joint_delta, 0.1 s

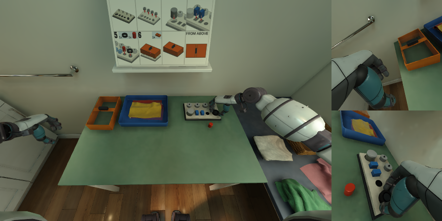R joints 44 58 -37 97 79 -53 -29, 664 -345 47, 0 3 -100, 68 73 2, 37, tips 20 27 153, 30 84 155, 5 85 154. L joints 38 111 -58 130 30 -32 85, 440 548 161, -1 -1 -100, -97 -26 1, 56, tips 22 -19 154, 30 -96 155, 6 -96 155. Torso joints 509. Base. Head 0 52. Camera 170 0 692, 61 0 -79, 0 -100 0

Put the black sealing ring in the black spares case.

R498499499498499502498485t500508499i500496499m500496499 Lt500500500i500500500m500501500 B500500500
